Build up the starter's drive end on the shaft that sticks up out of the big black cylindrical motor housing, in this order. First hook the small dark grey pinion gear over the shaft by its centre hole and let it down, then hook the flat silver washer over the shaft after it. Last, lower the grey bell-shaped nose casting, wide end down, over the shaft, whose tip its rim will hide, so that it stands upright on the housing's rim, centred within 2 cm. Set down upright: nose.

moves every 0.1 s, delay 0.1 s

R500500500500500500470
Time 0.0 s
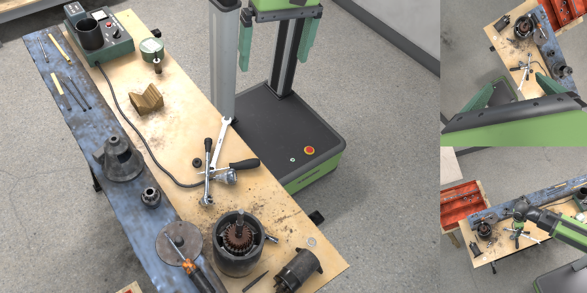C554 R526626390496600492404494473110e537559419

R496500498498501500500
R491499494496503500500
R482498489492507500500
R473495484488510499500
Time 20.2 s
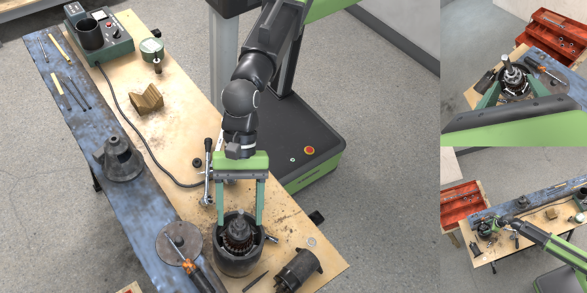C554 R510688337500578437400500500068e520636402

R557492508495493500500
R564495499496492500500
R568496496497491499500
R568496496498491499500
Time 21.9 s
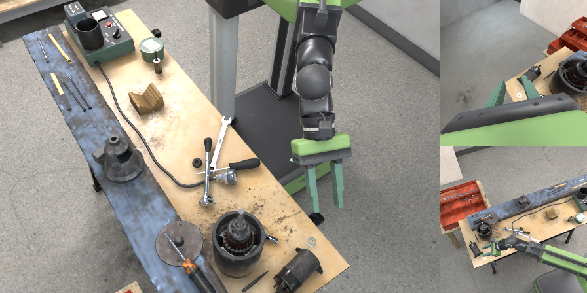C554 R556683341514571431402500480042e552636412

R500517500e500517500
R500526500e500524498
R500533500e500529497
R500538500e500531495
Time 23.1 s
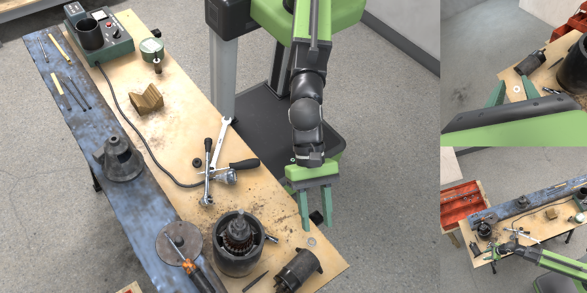C554 R556709341514572432402500480042e552659411

R500534500e500532499
R500531500e500532501
R500526500e499529503
R500518500e499521502
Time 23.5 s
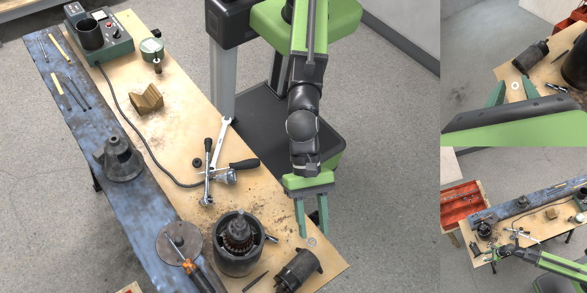C554 R556719341514572432402500480042e552669411

hold
hold
hold
hold
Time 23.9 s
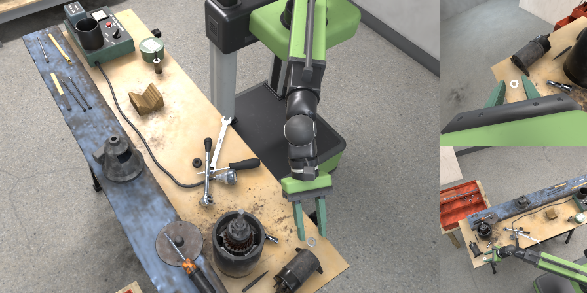C554 R556722341514571431402500480042e552675412

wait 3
R501501499500500500497
R501502497501500500500
R502504496502500501500
R502505495503500501500
R502506494503500501500
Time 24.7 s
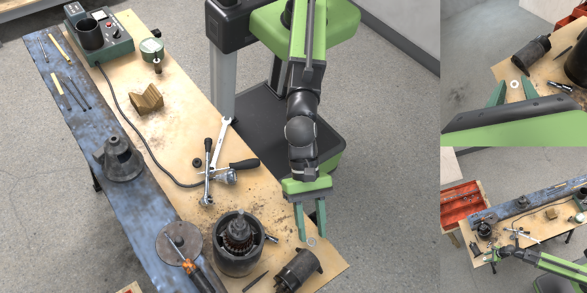C554 R556723340514571431402500480039e552675411

R502505494503500500500
R501505494503500500497
R501505495503500501500
R501505496503500501500
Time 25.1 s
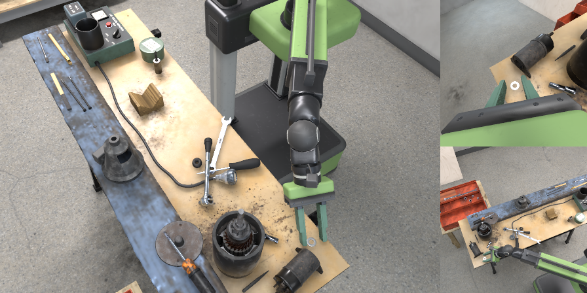C554 R557724339513574434402500480036e552675408

R501505497503500501500
hold
R501503499502500500500
hold
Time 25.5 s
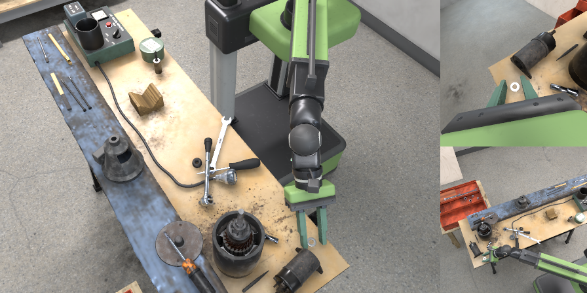C554 R557726338513576436402500480036e553675405

R500502500502500500500
R500502500
hold
R500500500500500500500
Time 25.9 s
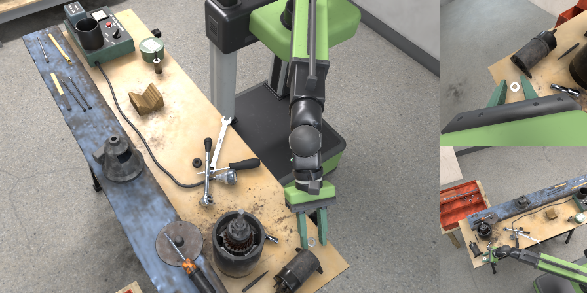C554 R557726338513577437402500480036e553675404

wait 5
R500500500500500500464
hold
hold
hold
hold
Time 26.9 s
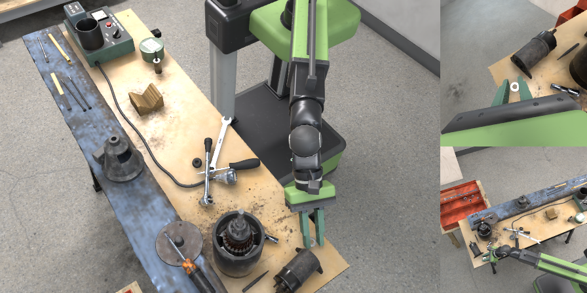C554 R557726338513577437402500480022e553675404

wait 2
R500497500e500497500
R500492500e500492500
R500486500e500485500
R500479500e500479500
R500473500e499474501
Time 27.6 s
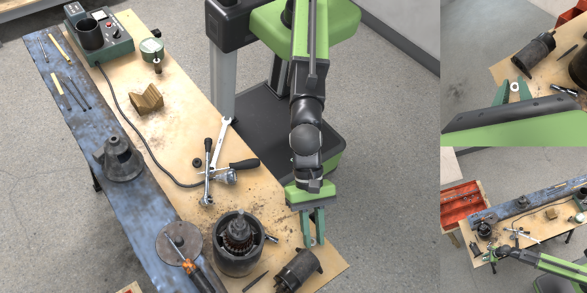C554 R557724338513577437402500480022e553673404

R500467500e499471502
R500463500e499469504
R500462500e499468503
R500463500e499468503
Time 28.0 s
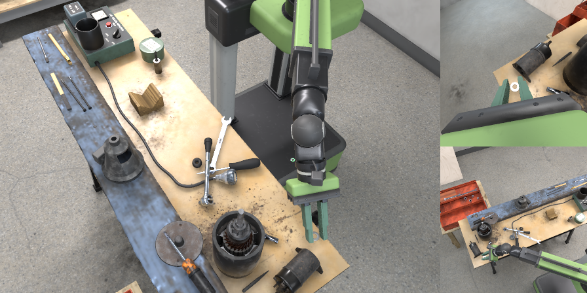C554 R557716338513576437402500480023e553665405

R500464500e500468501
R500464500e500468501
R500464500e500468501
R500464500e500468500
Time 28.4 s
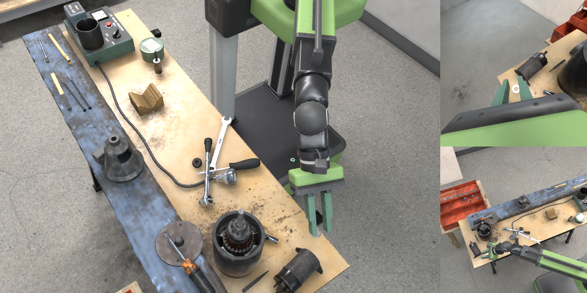C554 R557705338513576436402500480023e553655405

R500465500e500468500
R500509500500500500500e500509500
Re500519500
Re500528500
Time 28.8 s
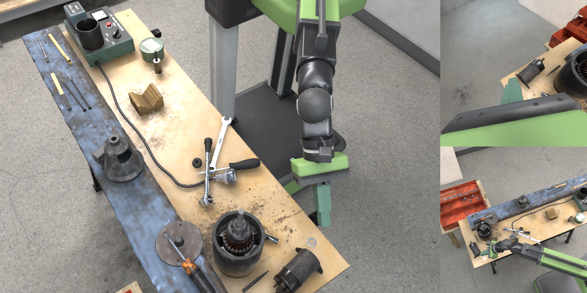C554 R557695338513575436402500480000e553645405

Re500531500
Re500532500
Re502509485
Re502509485
R500500500500500500540
R500500500500500500540
R500500500500500500539
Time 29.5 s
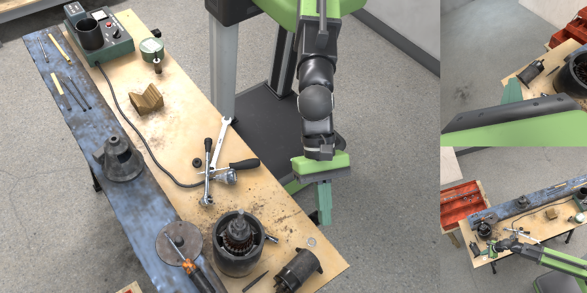C554 R557694338513575436402500480003e553644405

hold
hold
hold
R500498502499500500500
R499495505497501499500
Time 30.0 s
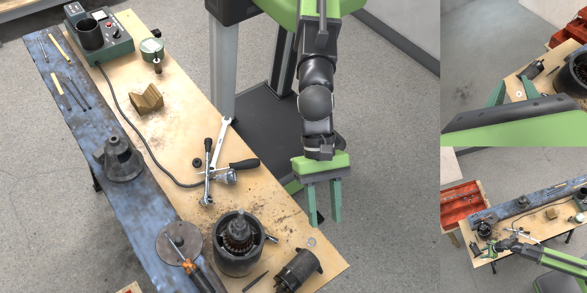C554 R557694338513575436402500480042e553644405

R498492508495501499500
R498490509494501499500
R498492508495501499500
hold
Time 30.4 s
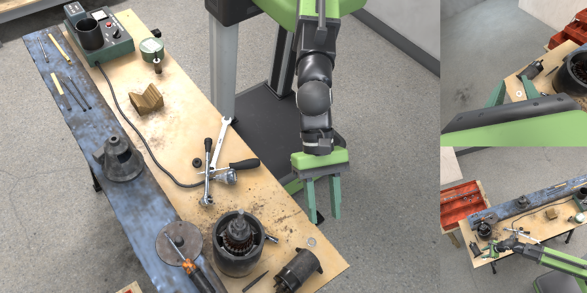C554 R557693340513573433402500481042e553644409

hold
hold
R500499500
hold
hold
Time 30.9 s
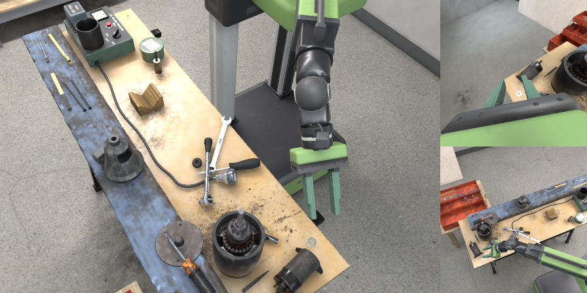C554 R557691341513571431402500482042e552644412

R500501500
R500507500e500507500
R500515500e500515500
R500524500e500523499
R500532500e500528498
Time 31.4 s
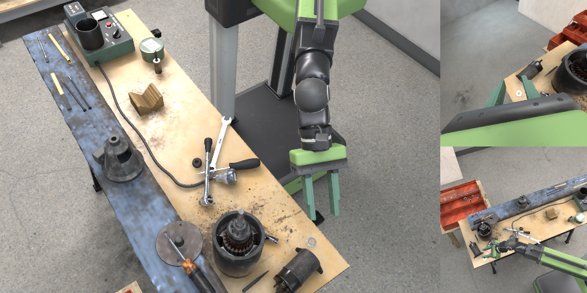C554 R557694341513571431402500482042e552645412

R500538500e500531496
R500538500e500532496
R500536500e500532498
R500535500e500532499
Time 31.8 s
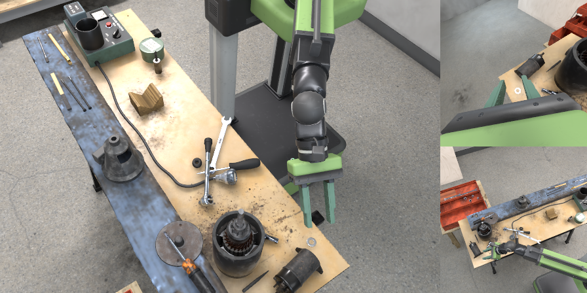C554 R557704341513572432402500482042e553654411

R500535500e500532499
R500535500e500532499
R500535500e500532500
R500532500e500532501
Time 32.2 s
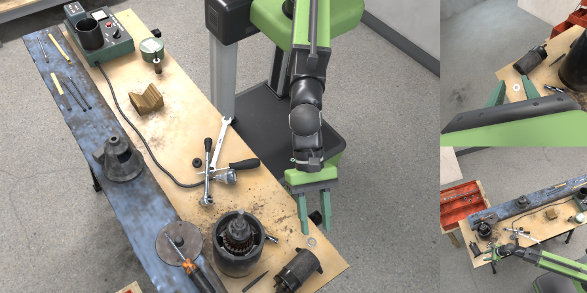C554 R557714341513572432402500482042e553664411

R500527500e499530503
R500519500e499522503
hold
hold
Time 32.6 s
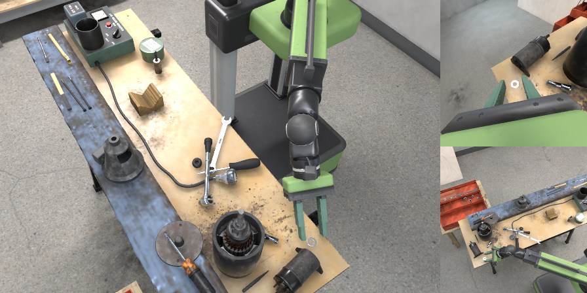C554 R557722341513571431402500482042e552674412

hold
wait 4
R501500499500500500497
R501502497501500500500
R501503496502500501500
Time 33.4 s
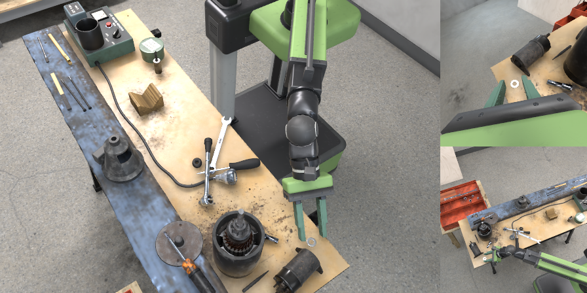C554 R557722341513571431402500482039e552675412

R501505495503500501500
R501505495503500501500
R501505495503500500500
R501505495503500500497
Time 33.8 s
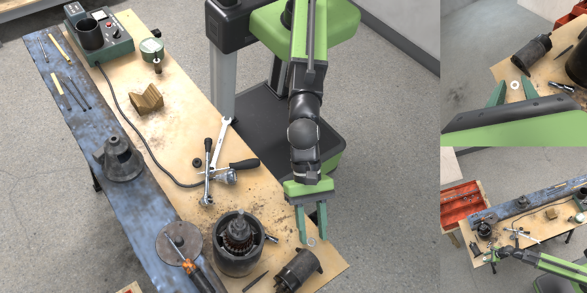C554 R557724339512573433402500482039e553675410

R501505495503500500500
R501505495503500501500
R501505497503500501500
hold
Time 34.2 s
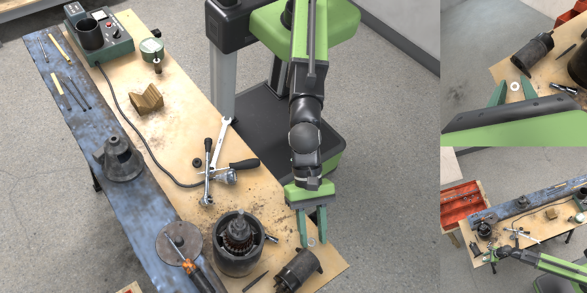C554 R557725338512575435402500482036e553675406

R500503500502500500500
R500502500502500500500
R500502500
hold
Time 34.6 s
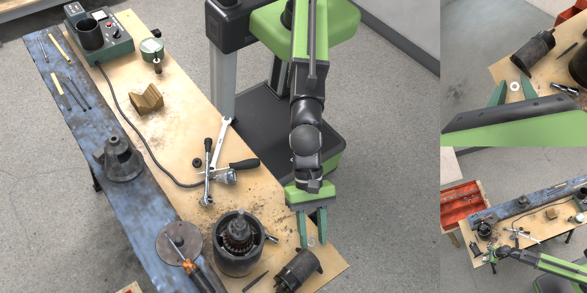C554 R557726338512576437402500482036e553675405

R500500500500500500500
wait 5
R500500500500500500464
hold
hold
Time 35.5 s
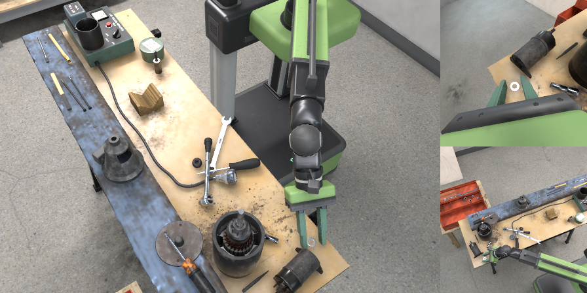C554 R557726338512576437402500482032e553675405

hold
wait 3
R500497499e500496499
R500492499e500491499
R500485500e500485499
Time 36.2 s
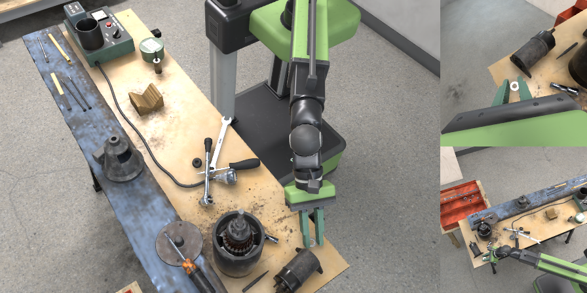C554 R557726338512576437402500482022e553675405

R500478500e500478500
R500472500e500474501
R500466500e500470502
R500462500e500469504
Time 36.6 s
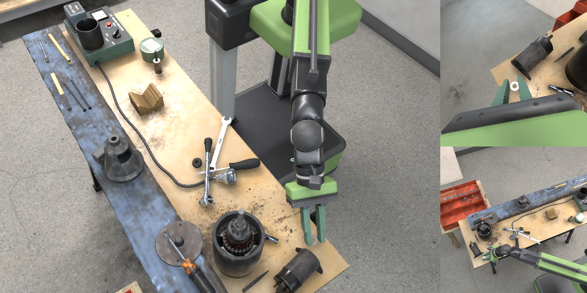C554 R557721338512576437402500482022e553669405

R500462500e500468503
R500463500e500468503
R500464500e500468501
R500465500e500468500
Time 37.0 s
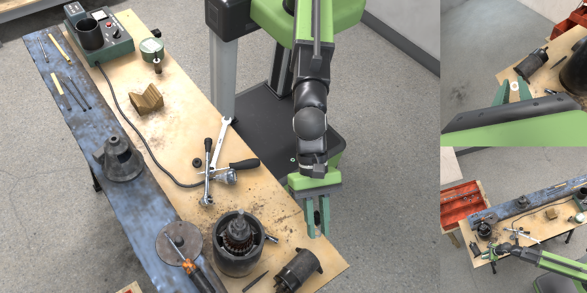C554 R557710338512575435402500482022e553659406

R500466500e500468500
R500464500e500468501
R500464500e500468501
R500464500e500468501
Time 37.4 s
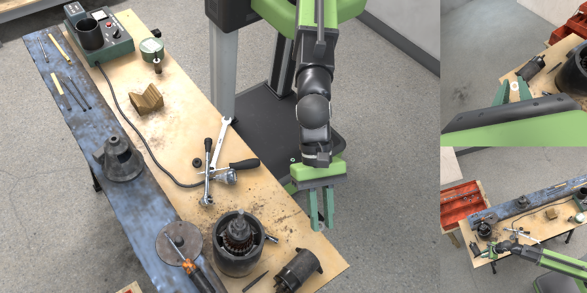C554 R557700338512575435402500482022e553649406

R500465500e500468500
R500466500e500468499
R500465500e500468500
R501465500e500468500
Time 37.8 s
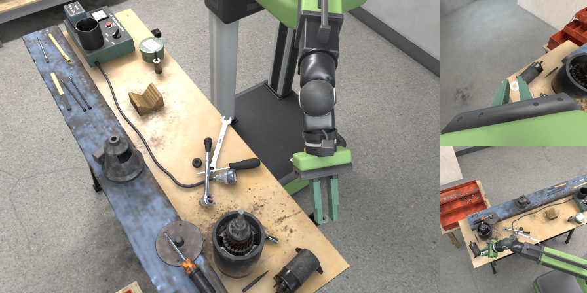C554 R557690338512575435402500482022e553639406

R501465500e500468500
R501464499e500468500
R500465499e500468500
R500465500e500468500
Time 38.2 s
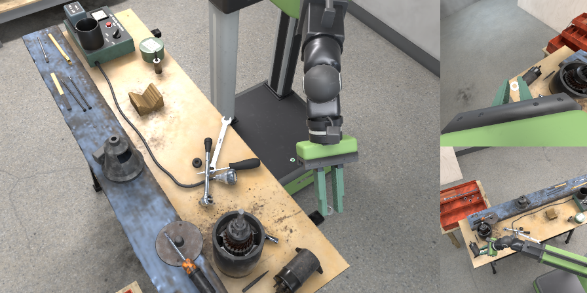C554 R557680338512575435402500482022e553629406

R500467500e500468499
R500470500e500468497
R500475500e500472496
R500482500e500480497
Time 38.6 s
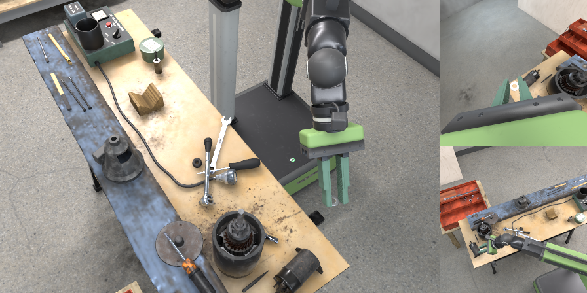C554 R557670338512576436402500482022e553619405

hold
hold
hold
hold
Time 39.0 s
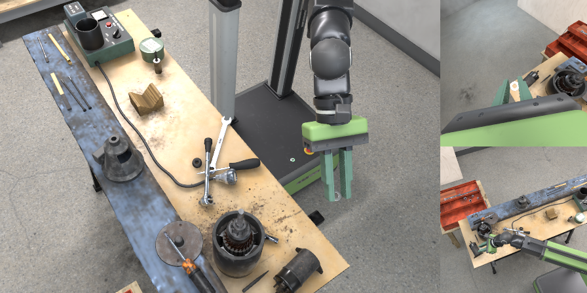C554 R557666338512576437402500482022e553615405

R490499499499498502500
R478499499498496505500
R461497498497494508500
R446497499496492512500
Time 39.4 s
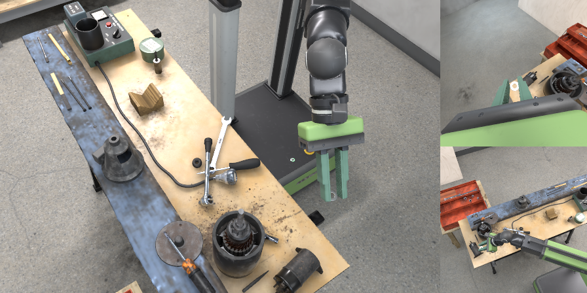C554 R554666338512576436402497479022e552614405

R435496500495490514500
R428495502495489516500
R425495504495489517500
R425494507495489518500
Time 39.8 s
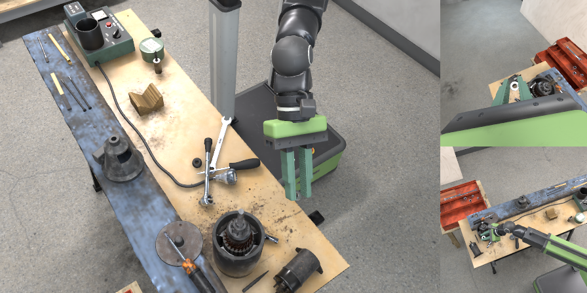C554 R535664338508574434406483470022e539614406

R429495508496490517500
R436495508496491516500
R452498498498493513500
R470500488500495509500
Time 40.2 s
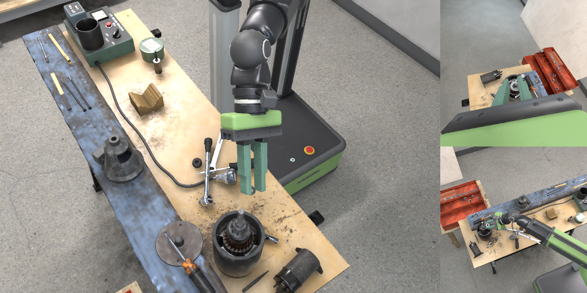C554 R513663340503572431415465461022e523614409

R488502481501497506500
R499502481502499503500
R503501486
hold
